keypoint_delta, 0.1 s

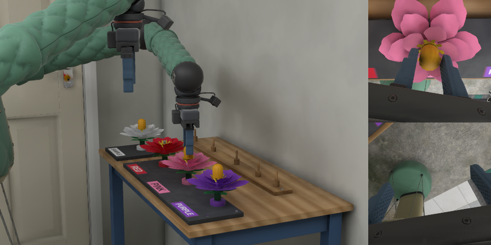R -122 203 1344, 0 100 0, 4 0 -100, 110. L 9 450 1700, 0 100 0, 15 0 -99, 33. Camera 565, 0 21 98, 100 1 0

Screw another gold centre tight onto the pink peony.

R500500500500500499500500499 L501499500500501516498501483
